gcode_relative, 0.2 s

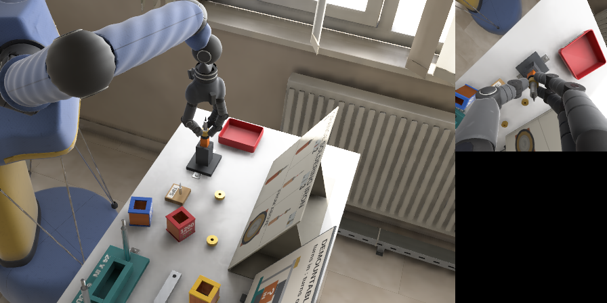R 554 -305 141, -1 -1 -100, 94 34 -1, 8, tips 0 -15 176, 15 14 178, -15 16 178. Camera 409 -1487 1182, 13 71 -69, 99 -13 5

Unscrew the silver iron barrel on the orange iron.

G91 G1 X1.0 Y-0.6 Z0.1 A0.1 B0.0 C20.0 S0.0
M100 (thumb) 0.0 4.7 -2.3
M100 (index) 0.0 -2.1 -2.0
M100 (middle) 0.0 -2.9 -1.3
